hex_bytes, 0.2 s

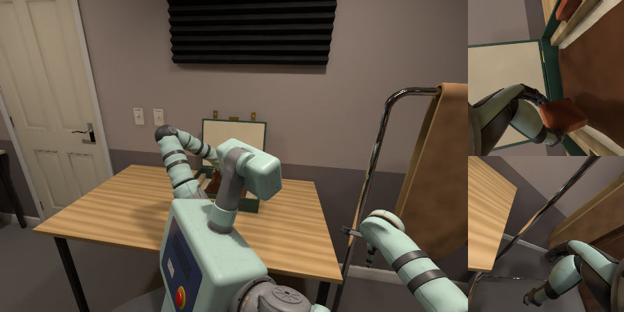R 426 521 522, 6 100 6, 71 -9 70, 70, tips 13 -2 105, 18 80 105, 4 81 105. L -86 551 1160, -51 72 47, -67 1 -74, 53, tips 12 -6 105, 17 -71 105, 3 -72 105. Base. Camera 703, 0 37 93, 100 -1 0

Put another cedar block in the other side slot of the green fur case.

80080080080080080020B8008008008008008008008008006F08BB91B6C28026B7855800800800800800800800800800800800800
